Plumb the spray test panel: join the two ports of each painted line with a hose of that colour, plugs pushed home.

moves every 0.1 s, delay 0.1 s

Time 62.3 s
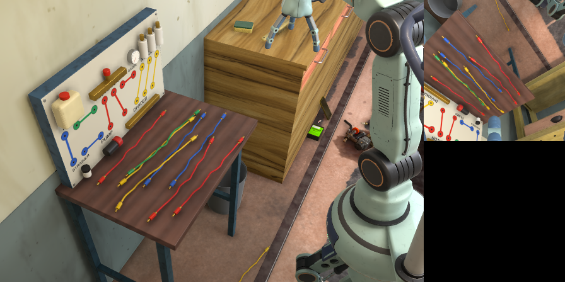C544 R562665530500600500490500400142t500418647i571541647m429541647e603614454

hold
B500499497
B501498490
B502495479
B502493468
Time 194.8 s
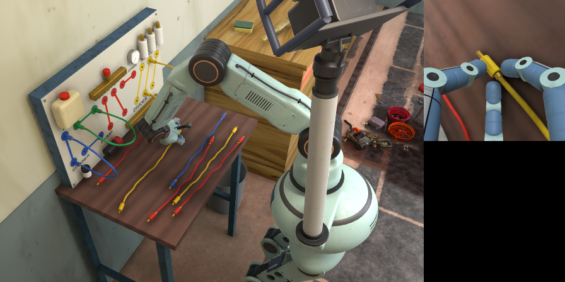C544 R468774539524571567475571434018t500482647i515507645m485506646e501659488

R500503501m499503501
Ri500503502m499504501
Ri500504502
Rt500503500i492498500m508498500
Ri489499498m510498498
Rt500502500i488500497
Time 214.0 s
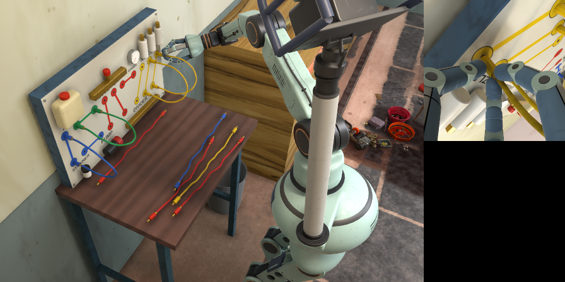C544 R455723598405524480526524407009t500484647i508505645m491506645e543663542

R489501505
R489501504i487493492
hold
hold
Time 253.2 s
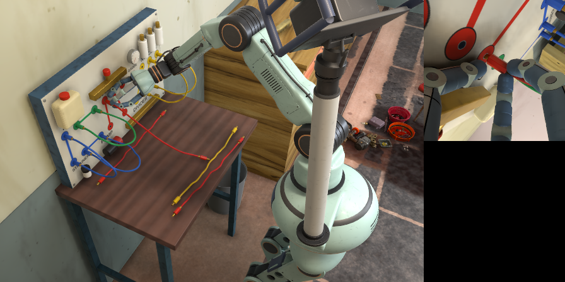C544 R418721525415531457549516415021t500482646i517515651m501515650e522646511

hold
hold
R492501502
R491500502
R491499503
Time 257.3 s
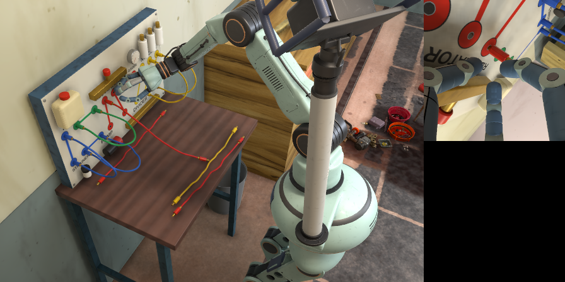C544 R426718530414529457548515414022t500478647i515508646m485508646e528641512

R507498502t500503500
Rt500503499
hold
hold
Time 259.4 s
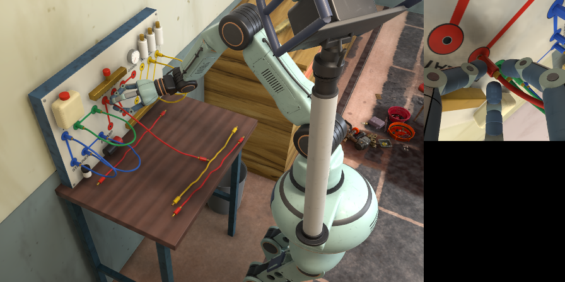C544 R420724523406523476529524408013t500482647i511506645m489506645e523642506

R500500500i491495496m509495496
hold
hold
hold
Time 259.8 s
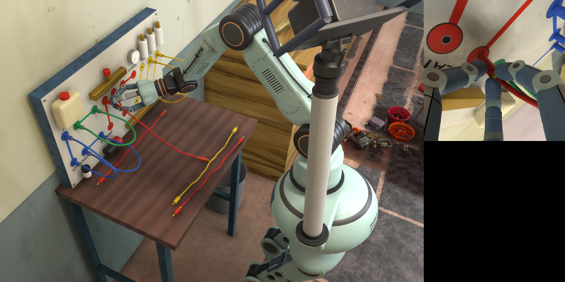C544 R420724523406523476530524408009t500482647i509504645m491503645e523642506

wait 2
R499499501
R498498502
R496498503
R495499504m510496495
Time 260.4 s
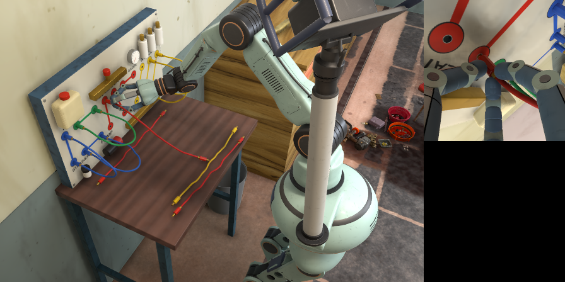C544 R420723523406523476530525408009t500482647i509504645m492504645e523642506

R494499505i488495494m513495493
R493500505500501501500m514495492
R491500505
R490500505m513493492
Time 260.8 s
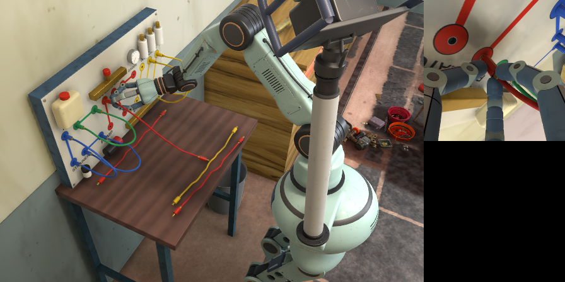C544 R419723524406523476530525408010t500482647i509506645m492506645e522642507

R490499505
R490500505m511490492
R490500504
hold
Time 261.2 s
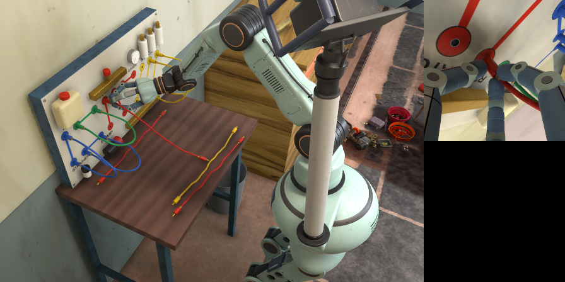C544 R418723524406523476530525408010t500482647i509507645m492507645e522643507

hold
hold
Ri506502501m493502502
R495500503i508503502m490503502
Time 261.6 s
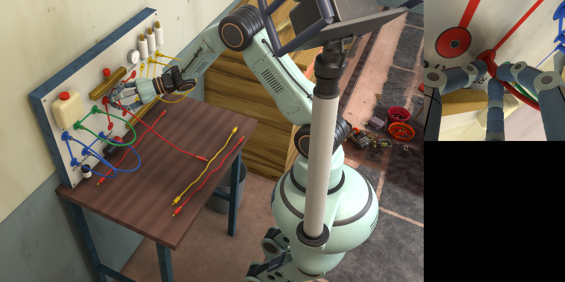C544 R418723524406522476530525408011t500482647i509507645m491507645e522643507

R496500502i509503502m489503502
R500501499i508501502
R504500497i504500500m499500500
R507499497i499499500m502499500
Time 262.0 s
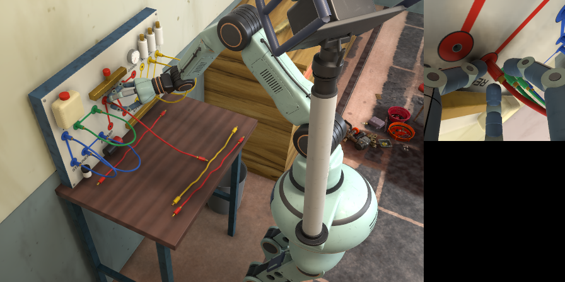C544 R418723525405522476529525408024t500482647i519510647m482510647e522642507

R508498500i497499499m503499500
R508498502
R510498503
R513497503501499500500i499500500
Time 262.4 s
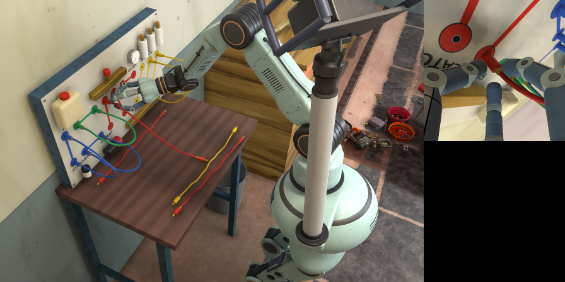C544 R422722525405522476529525407020t500482647i516509646m484509647e524641507

R517496503
R521496502499501499500
R526498502496507494500
R529501502493514488500
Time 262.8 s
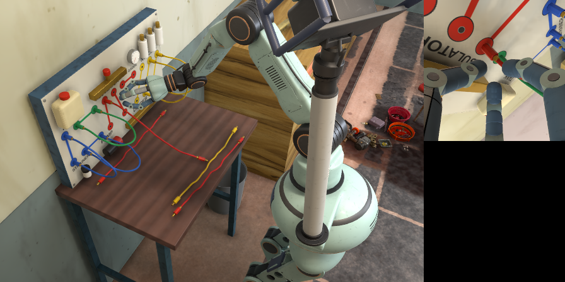C544 R431721526405525480526522406020t500482647i516509647m484509647e530636505

R526505499490518485500
R521508497489520483500
R517509497489521483500
R516509497489521483500
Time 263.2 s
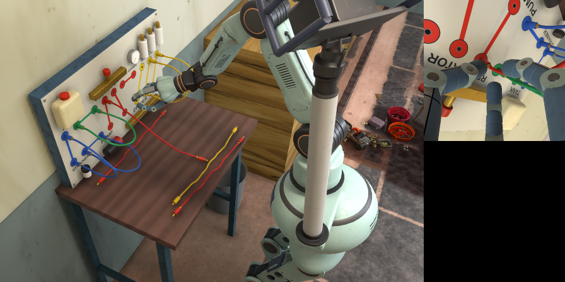C544 R442725527413549504497502400020t500482647i516509647m484509647e538626495

R516510496489521483500
R517510495489521483500
R517510494490521483500
R517510493490522483500
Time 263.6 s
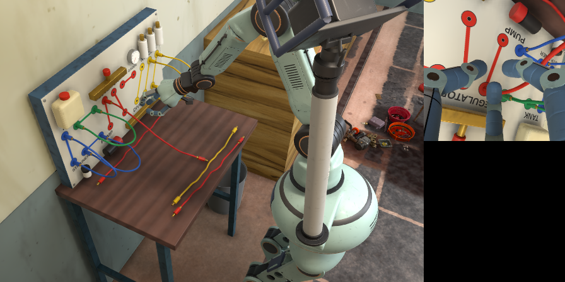C544 R449730525429568518469492405020t500482647i516509647m484509647e543621487

R518510492491522483500
R518511493491522483500
R518511492491523484500
R519511490491523484500
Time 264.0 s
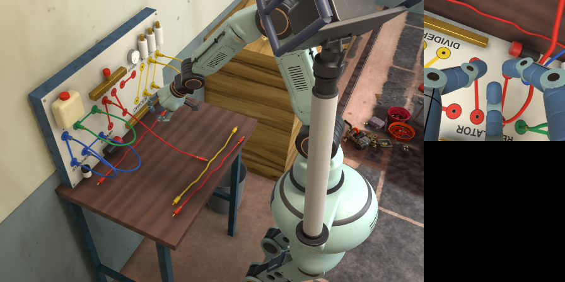C544 R458735522456585527437492423020t500482647i516509647m484509647e543620483

R520511490492523484500
R520511490492523484500
R520511490492523484500
R519511490492523484500
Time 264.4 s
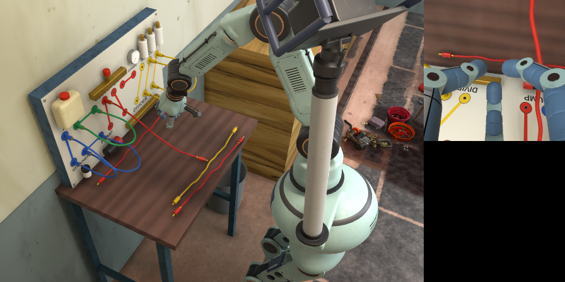C544 R467739518487595527414502450020t500482647i516509647m484509647e538622482

R519511490492523484500
R520512489492523483500
R520512488492523484500
R519514488492523484500
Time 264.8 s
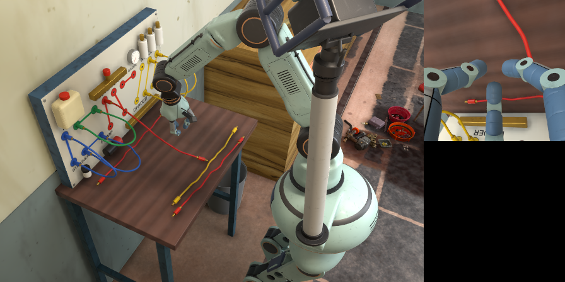C544 R477744513518597515404520480020t500482647i516509647m484509647e530627485

R519519489492523484500
R517525491493521485500
R511528494496513490500
R504526497498505496500
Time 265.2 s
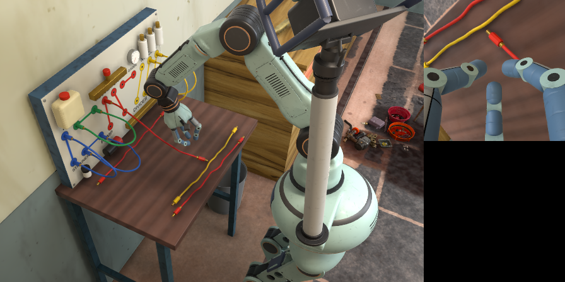C544 R484754509539592498408539505020t500482647i516509647m484509647e520637490

R501518499
R500511501500499501500
R500505501
R500502500
